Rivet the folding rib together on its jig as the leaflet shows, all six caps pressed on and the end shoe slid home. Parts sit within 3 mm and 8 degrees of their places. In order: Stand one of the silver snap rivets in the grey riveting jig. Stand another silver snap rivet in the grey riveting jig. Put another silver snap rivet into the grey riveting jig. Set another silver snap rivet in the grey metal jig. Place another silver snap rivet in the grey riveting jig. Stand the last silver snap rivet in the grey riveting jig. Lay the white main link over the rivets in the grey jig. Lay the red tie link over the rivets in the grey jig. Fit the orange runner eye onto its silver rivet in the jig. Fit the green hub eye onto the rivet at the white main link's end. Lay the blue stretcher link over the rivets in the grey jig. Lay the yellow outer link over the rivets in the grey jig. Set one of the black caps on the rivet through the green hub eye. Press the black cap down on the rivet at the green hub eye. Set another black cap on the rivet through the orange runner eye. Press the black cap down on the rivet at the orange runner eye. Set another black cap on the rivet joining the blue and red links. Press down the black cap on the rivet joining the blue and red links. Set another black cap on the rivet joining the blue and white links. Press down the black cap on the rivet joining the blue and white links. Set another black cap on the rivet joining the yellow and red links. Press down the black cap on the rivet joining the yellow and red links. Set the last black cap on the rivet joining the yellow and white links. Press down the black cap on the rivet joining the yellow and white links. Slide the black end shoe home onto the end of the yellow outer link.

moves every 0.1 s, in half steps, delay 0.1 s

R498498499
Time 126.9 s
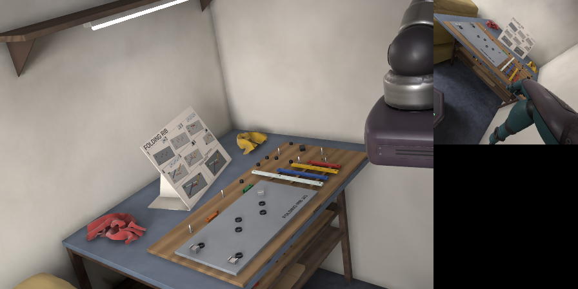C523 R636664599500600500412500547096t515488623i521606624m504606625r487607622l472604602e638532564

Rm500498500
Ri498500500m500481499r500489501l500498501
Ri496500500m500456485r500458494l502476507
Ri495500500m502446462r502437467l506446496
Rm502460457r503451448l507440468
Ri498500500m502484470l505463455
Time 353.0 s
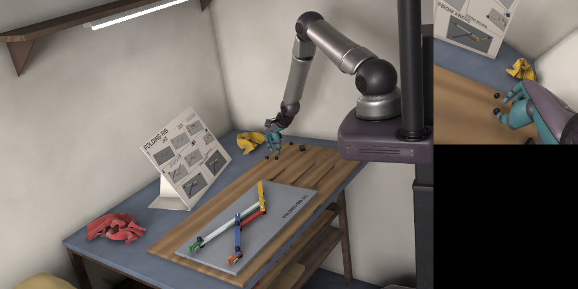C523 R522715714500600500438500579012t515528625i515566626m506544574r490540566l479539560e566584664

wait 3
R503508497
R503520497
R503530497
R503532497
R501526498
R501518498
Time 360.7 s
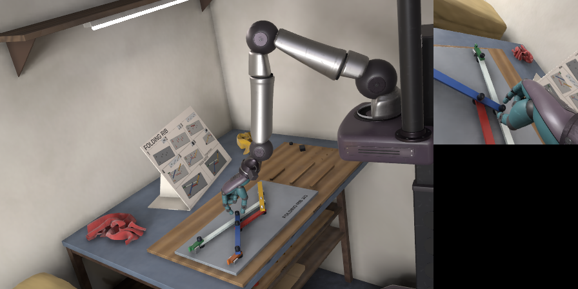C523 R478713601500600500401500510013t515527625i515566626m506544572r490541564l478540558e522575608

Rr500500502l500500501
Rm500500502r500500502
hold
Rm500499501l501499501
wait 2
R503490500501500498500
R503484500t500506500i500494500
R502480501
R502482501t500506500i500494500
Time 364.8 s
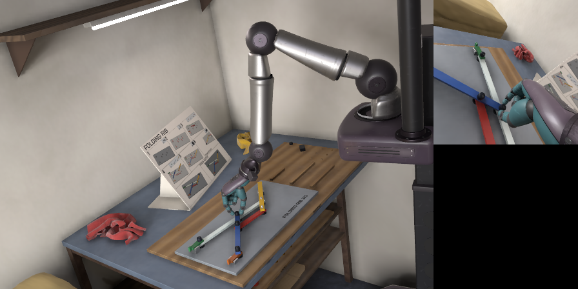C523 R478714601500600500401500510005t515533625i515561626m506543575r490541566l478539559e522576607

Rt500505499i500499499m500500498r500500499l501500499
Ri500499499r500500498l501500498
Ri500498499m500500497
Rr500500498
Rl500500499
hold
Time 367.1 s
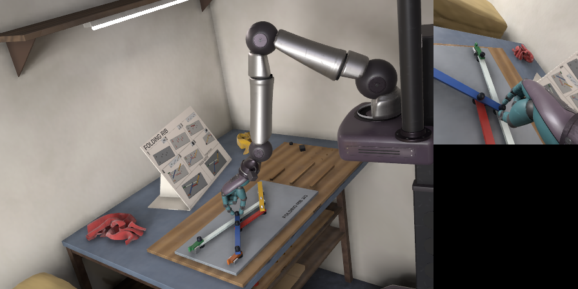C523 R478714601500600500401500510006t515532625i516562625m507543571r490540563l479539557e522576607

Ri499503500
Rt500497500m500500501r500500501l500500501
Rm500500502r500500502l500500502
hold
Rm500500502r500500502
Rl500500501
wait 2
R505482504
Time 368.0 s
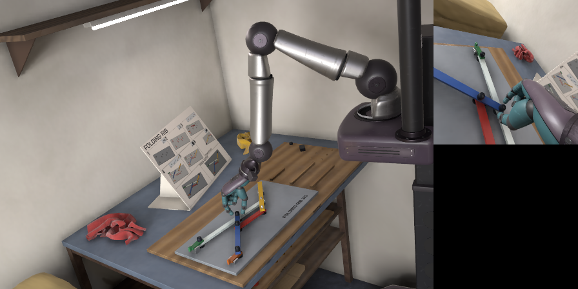C523 R478714601500600500401500510012t514528625i515565625m507543574r491540566l479539559e522576607

R507466513
R515464545500504500500
R525474580500510500500
R534488610498514499500
R539494627499516502500
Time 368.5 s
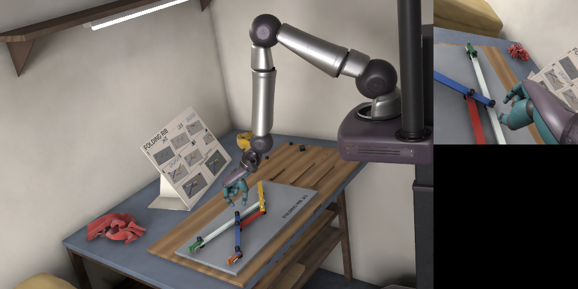C523 R481709611501600500401500514012t515528625i515565625m507543574r491540566l479539559e527571615

R541496634499516502500
R543498635500516500500
R541498636500516500500
R541498636500516500500
R541498636500518500500
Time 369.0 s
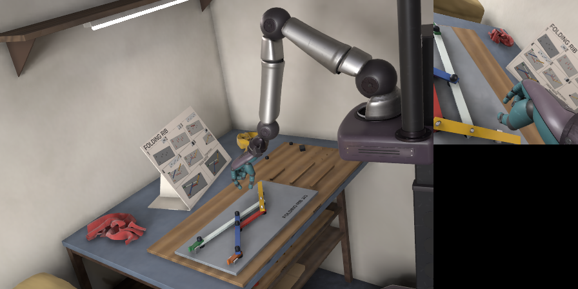C523 R489709639500600500403500526012t515528625i515565625m507543574r491540566l479539559e538572635

R544498636500518500500
R543500638500518500500
R543500635500516500500
R541500636500516500500
R543498635500516500500
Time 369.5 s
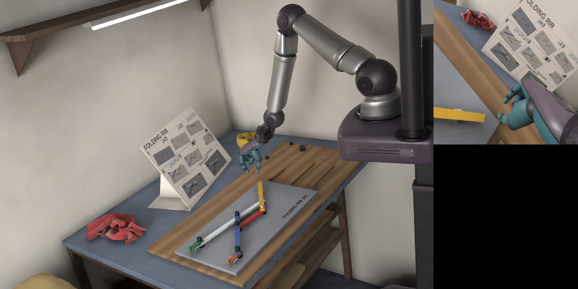C523 R497709668501600500407501537012t515528625i515565625m507543574r491540566l479539559e553574652

R541498636502518501500
R543500635502518501500
R541502636502516501500
R541504634500516500500
R539506630500516500500
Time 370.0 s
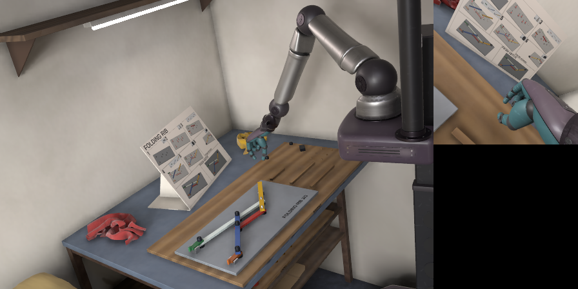C523 R506709696500600500412500548012t515528625i515565625m507543574r491540566l479539559e571582665

R538508621500516500500
R533514606502514501500
R528518587502512501500
R519524559
R512526533500504500500
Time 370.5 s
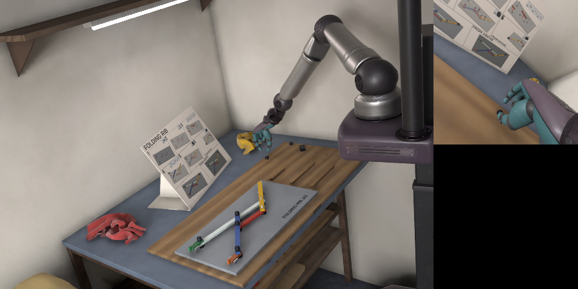C523 R512713717500600500417500556012t514528625i515565625m507543574r491540566l479539559e584594672

R507520513
hold
hold
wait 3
R498496496
R497496495
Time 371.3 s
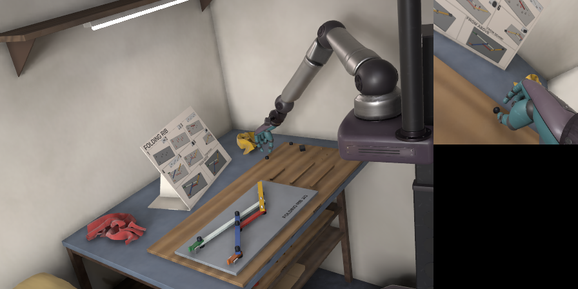C523 R513715719500600499418501557012t515528625i515565625m507543574r491540566l479539559e585597673

hold
hold
hold
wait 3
R503510497
R504522498502500501500
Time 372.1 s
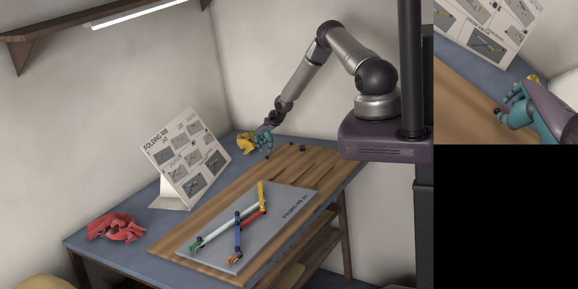C523 R512715719500600499418501557012t515528625i515565625m507543574r491540566l479539559e584597673

R504532498
R503532500
R501526498
R501516498
hold
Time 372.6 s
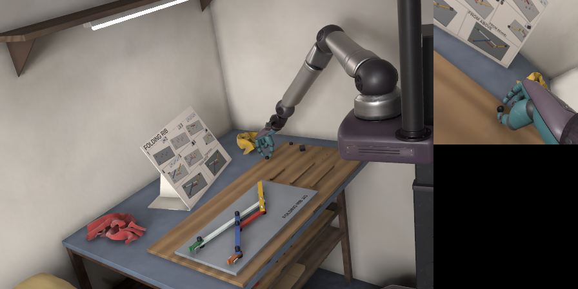C523 R513721719500600500418500557012t515528625i515565625m507543574r491540566l479539559e584602674

hold
hold
Rt501506499i501496500
R501500498
Rt500506500i500496500
Ri500496500
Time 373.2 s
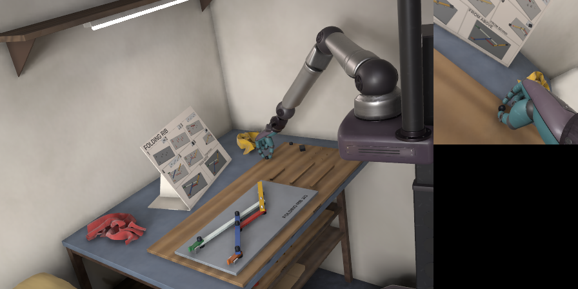C523 R513722719500600500418500557005t515532624i516562625m507543574r491540566l479539559e584602674

Rt500498500i500496500
R500500497t500502499i500497499r500500499
Rt500504499m500500498r500500498l500500498
Rt500506499i500498499m500500497r500500497
Rl500500497
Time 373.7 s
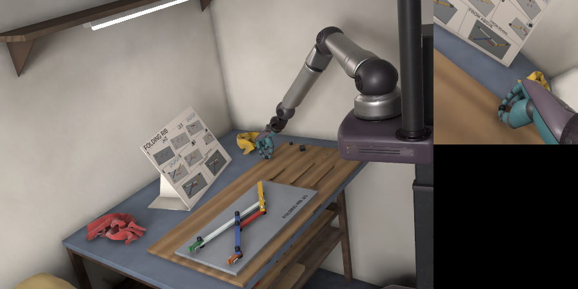C523 R513722719500600500418500557004t515533624i516560625m507543573r491540565l478539558e583602674

Rt501504499i501497499m500500497r499501498
hold
hold
R501478496
R500456487
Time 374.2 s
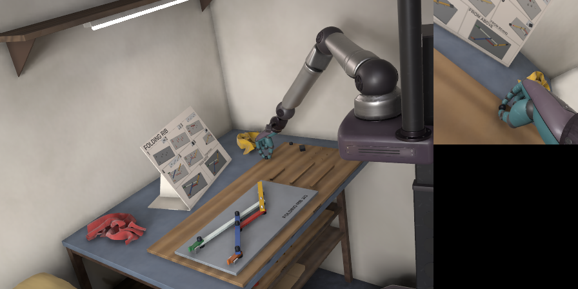C523 R512722719500600500418500557003t515534624i516561625m507544570r490541562l478539556e583602674

R496434463500496500500
R493428432500492500500
R488436400500490500500
R487450376500488500500
R485466362500486500500
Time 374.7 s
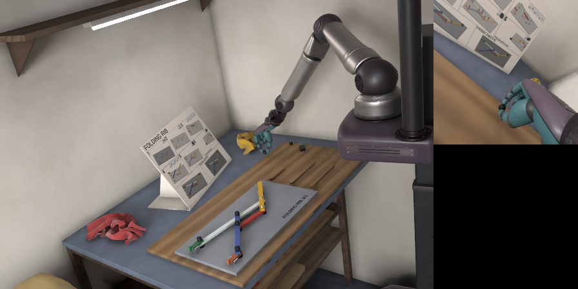C523 R511710708500600500415499553003t515534624i516561625m507544570r490541562l478539556e578584668

R485480357498484499500
R485490354498484499500
R485496354498484499500
R485498354500484500500
R485498354500484500500
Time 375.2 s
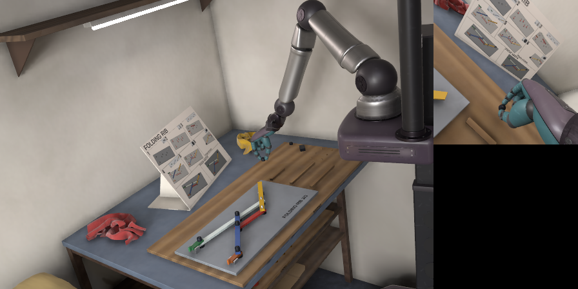C523 R508707678500600500410500544003t515534624i516561625m507544570r490541562l478539556e562572656

R485498354500484500500
R486498355500484500500
R487498353500484500500
R486500355500484500500
R485500354500484500500
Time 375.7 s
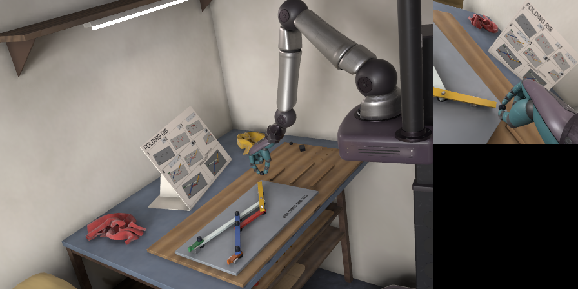C523 R504707648500600500406500533003t515534624i516561625m507544570r490541562l478539556e546569642

R485502354498484499500
R486502358498486499500
R487504366500486500500
R489506383500488500500
R492510401500488500500
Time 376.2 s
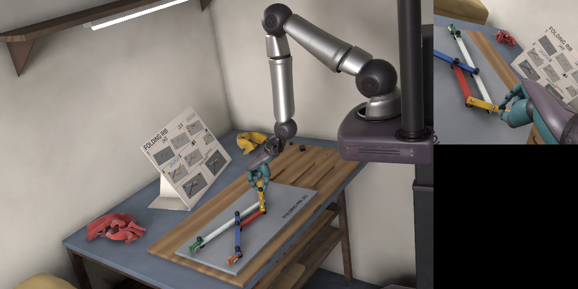C523 R501707619500600500403500523003t515534624i516561625m507544570r490541562l478539556e533569625

R494514431
R498518455
R499514476500498500500
hold
hold
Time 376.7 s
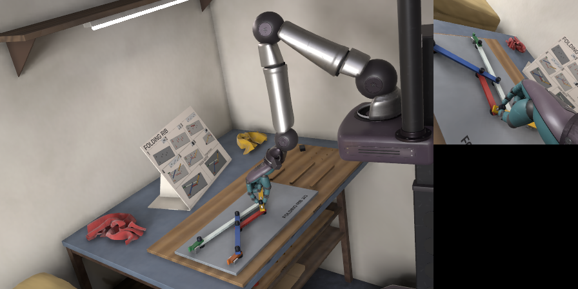C523 R499710606500600500402500518003t515534624i516561625m507544570r490541562l478539556e528572618

hold
Rt502504499r500500499
hold
hold
hold
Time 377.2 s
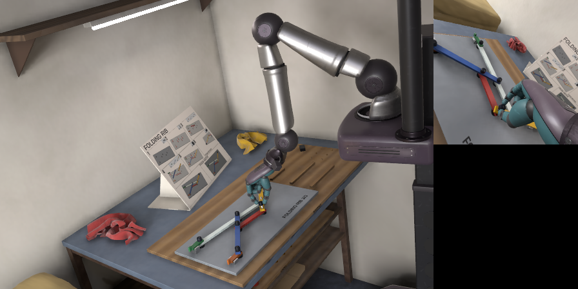C523 R499710606500600500402500518003t516534624i516561625m507544570r490541562l478539556e528572618

R505500504
hold
hold
hold
hold
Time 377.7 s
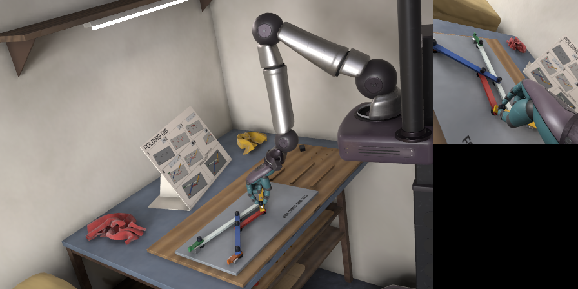C523 R500711607500600500402500518003t517534624i516561625m507544570r490541561l478539556e528572619

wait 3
R502502501t500504499i500497500
R503504503
R504508501
R504510501
R503510500
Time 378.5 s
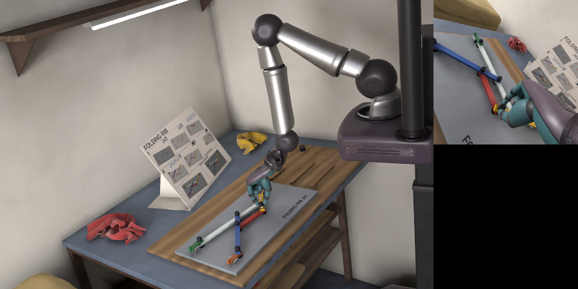C523 R500712607500600500402500518003t516534624i516561626m507543570r490541561l478539556e527574619

R502508501t499502499i500497499
Rt500501500i500499500e500508510
Rt500499500i500501500
Rt501497500i500504500
Rt501495500i500505500
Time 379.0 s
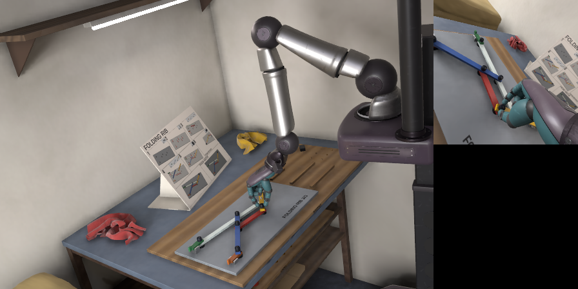C523 R500713607500600500402500518006t516532624i516562626m507543570r490541561l478539556e527575620

Rt500496500i499505500
Ri499502500m500500502r500500502l500500502
Rt499499500
Rm500500502r500500502
Rt499499500m499500502r500500502l501500502
Rm499500502
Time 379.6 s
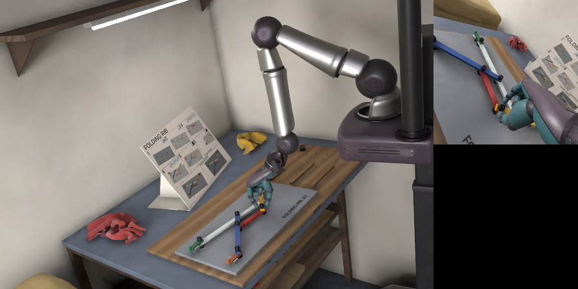C523 R500713607500600500402500518012t516528624i515567626m506543573r490541565l479539559e527575621

Rm500500502
Rr500499501
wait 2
R503492500
R503484500t500505500i501493499
R501480498
R498482499i501494500
R498488499t499504500i500496500
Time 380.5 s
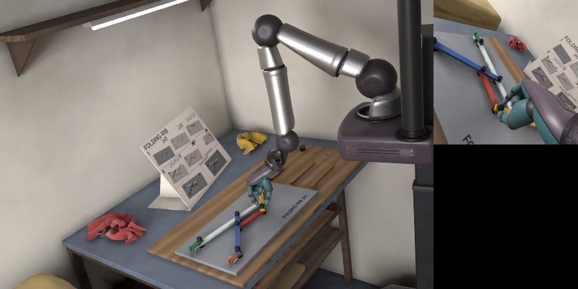C523 R500711607500600500402500518005t516532624i516561625m507543574r490540566l479539559e528572620

Rt499504500i500496500
R502502501t500504500i501495500
R502506501t500504500i500495500
R503510503t500504500i500495500
R504512501t500504500i500496500
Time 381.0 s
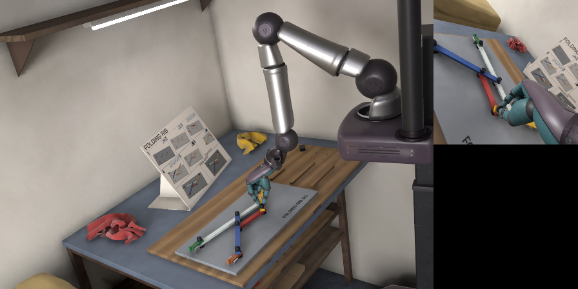C523 R499711606500600500402500518000t515538624i516554626m507543574r490540566l479539559e528573620

R504514501t500505500i500498500
R504516501t500502499i500496499
R504518501i501497499m500500498r500500498l500500499
R504520501l500500498
Rm500500498r500501498
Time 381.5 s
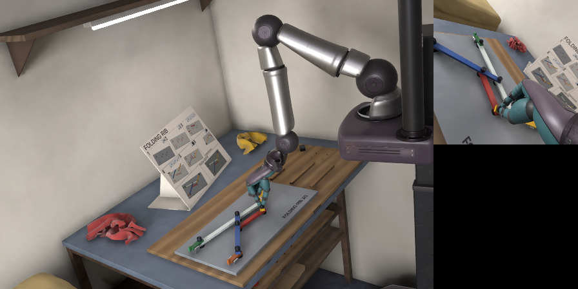C523 R499712607499600500402499518000t515538624i517551626m507543573r490540565l479539559e527574620

R507516501
R507508501
R506500499m500500499r500500499
R506494499t500501500i499503500m499500500r500499500
R506490499t500495500i498510501m500500502r500500502l501500501
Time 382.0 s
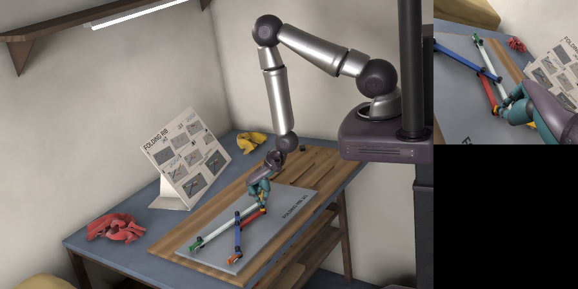C523 R499711607500600500402500518000t515537625i517551625m506543571r490540563l478539557e527573620

R504490501t500491500i498514501m500500503r500500502l500500502
R504494501i498517501r500500502l500500502
R502506501i499512499
R503518500i500504499
R502520501
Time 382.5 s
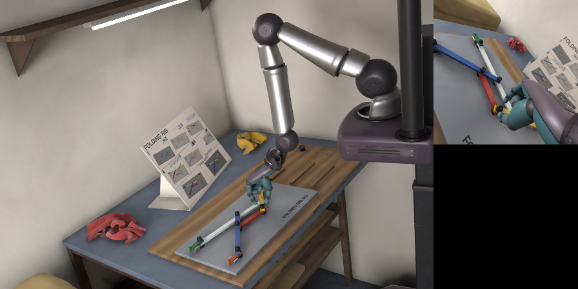C523 R500712607500600500402500518012t515528624i515567626m506543574r490540566l478539559e527574620

R502516501
R502508501
R503504500
hold
Rt500506500i500494500
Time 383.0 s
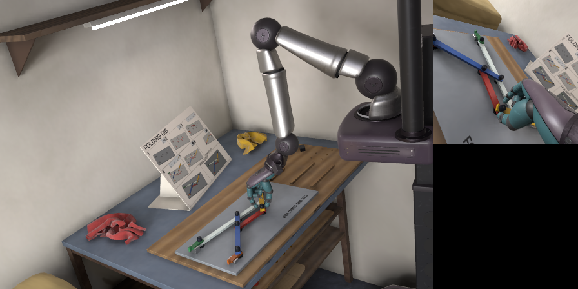C523 R500714607500600500402500518012t515528624i515566626m506543574r490540566l478539559e526576620

hold
Rt500506500i500494500
Rt500505500i501493500
Rt500502499i500497499
Rt501503499i501496499m500500499r500500499l501500499
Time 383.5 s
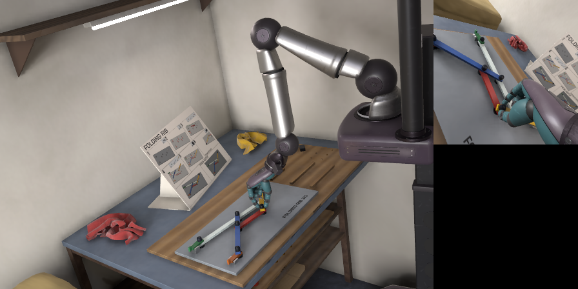C523 R500714606500600500402500518004t515533625i515560626m506543574r490540566l478539559e526576620

Rm500500498r500500498l501500498
Ri500497499m500500497
Rt500503499r500500498
hold
hold
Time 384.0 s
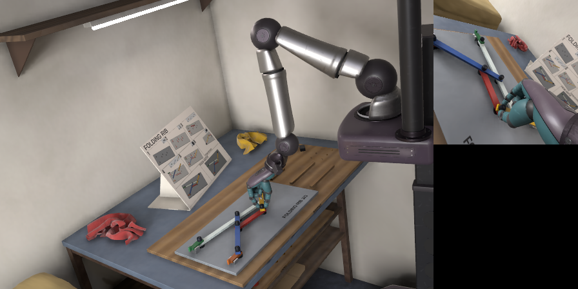C523 R500714606500600500402500518004t515532625i516560626m506544571r490540563l479539557e526576620

hold
R502496501
R502494501
hold
R503494500
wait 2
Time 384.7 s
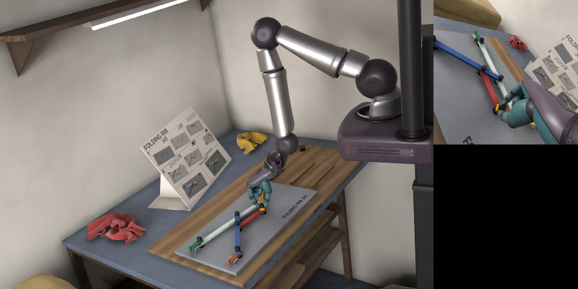C523 R500713607500600500402500518004t515532625i516560626m506544571r490540563l479539557e526575620

hold
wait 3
R502502501
R502504501t500502499i500498499
R502504501t500501500i500499500
Rt500499500i500501500
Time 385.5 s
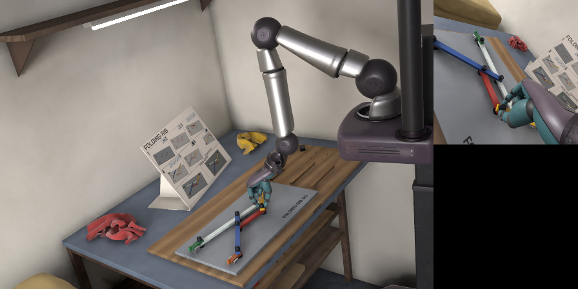C523 R500714606500600500402500518005t515532624i516560626m506544571r490540563l479539557e526576620

Rt500497500i500503500
Rt500495500i499505500
Rt500495500i499506500m500500501r500500501l500500501
Rt500498500m500500502r500500502l500500502
Ri500502500m500500502r500500502
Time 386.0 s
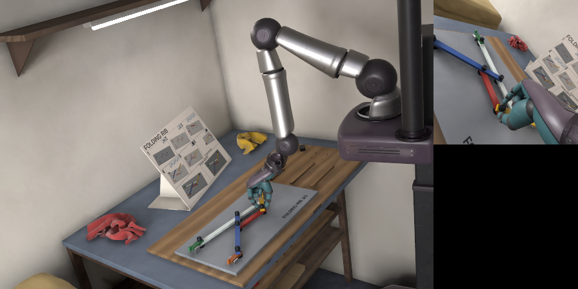C523 R500714607500600500402500518013t515527625i515565626m507543572r490540564l479539558e526576620

Rt500501500m500500502
Rr500500501
hold
Ri500499500
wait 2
R505482504500502500500
R507466513500506500500
R514464540500516500500
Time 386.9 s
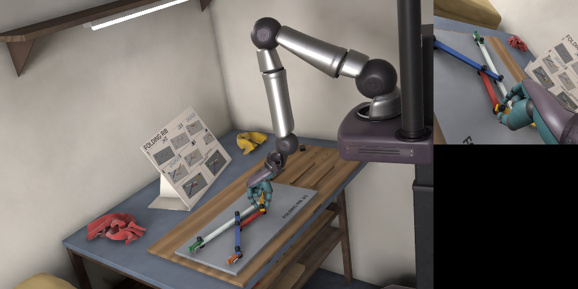C523 R500712607500600500402500519012t515528625i515566626m507543574r490540566l479539559e527574620

R523474567500528500500
R531488592500540500500
R535494606500546500500
R537498613500550500500
R538498615500550500500
